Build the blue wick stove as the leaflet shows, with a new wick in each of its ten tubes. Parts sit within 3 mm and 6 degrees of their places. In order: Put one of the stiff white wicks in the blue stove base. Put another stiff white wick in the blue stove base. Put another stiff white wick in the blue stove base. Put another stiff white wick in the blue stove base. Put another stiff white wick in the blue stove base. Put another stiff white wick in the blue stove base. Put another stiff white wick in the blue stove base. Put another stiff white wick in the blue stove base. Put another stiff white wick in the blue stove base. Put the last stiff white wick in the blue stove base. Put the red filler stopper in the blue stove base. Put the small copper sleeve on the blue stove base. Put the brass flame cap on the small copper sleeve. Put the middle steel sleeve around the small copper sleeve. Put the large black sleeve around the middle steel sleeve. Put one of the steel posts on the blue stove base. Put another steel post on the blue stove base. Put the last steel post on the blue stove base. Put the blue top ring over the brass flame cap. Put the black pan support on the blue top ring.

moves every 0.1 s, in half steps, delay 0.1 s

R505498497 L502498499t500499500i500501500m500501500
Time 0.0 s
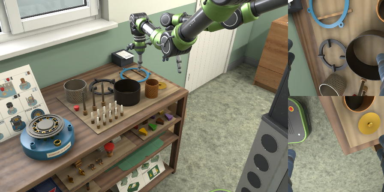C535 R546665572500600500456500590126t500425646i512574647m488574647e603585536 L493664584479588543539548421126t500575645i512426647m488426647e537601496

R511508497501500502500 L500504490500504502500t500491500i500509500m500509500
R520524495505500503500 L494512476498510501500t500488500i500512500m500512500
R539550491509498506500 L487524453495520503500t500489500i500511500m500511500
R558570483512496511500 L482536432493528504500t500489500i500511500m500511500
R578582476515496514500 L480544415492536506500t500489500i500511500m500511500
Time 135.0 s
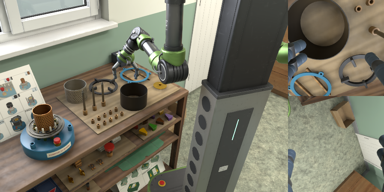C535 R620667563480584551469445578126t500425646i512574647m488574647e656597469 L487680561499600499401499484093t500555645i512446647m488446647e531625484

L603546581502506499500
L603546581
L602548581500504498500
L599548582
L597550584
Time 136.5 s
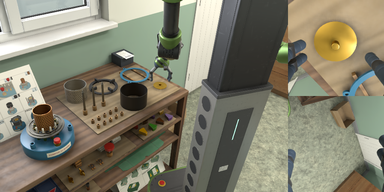C535 R620667564480584551469445578126t500425646i512574647m488574647e656597469 L534708604500600500401500486093t500555645i512446647m488446647e534621528

hold
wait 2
L498500500
L497502497
hold
hold
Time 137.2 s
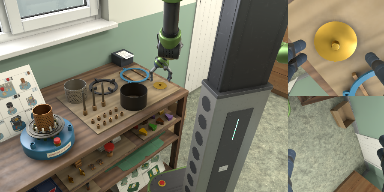C535 R620667564480584551469445578126t500425646i512574647m488574647e656597469 L534708603500600500401500485093t500555645i512446647m488446647e534621528

hold
hold
L500514498t500490501i500508500m500507500
L499530498t500487501i500512500m500511500
L499538498t500487500i500512500m500511500
L499536498t500489500i500512500m500511500
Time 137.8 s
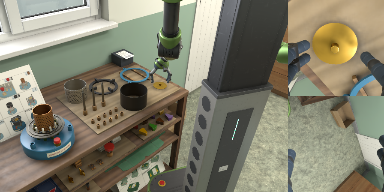C535 R620667563480584551469445578126t500425646i512574647m488574647e656597469 L534712603500600500401500485072t500544646i512456647m488455647e534620530

L500524498t500488500i500512500m500512500
L500512498t500488500i500512500m500512500
Lt500488500i500512500m500512500
Lt500489500i500512500m500512500
Lt500494500i500506500m500507500
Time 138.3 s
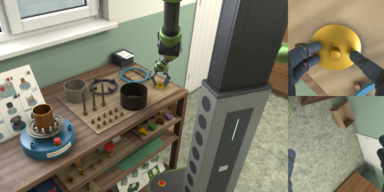C535 R620667564480584551469445578126t500425646i512574647m488574647e656597469 L534715603500600500401500485042t500529646i512470647m488469647e535619531

Lt500496500i500506500m500506500
Lt500494500i500506500m500506500
hold
Lt500494500i500506500m500506500
Lt500494500i500506500m500506500
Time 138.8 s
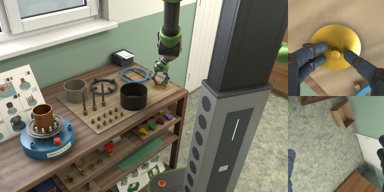C535 R620667563480584551469445578126t500425646i512574647m488574647e656597469 L534715603500600500401500485025t500520646i512479647m488478647e535619531

Lt500494500i500506500m500506500
Lt500494500i500506500m500506500
Lt500494500i500506500m500506500
Lt500494500i500506500m500506500
Lt500499500i500506500m500506500
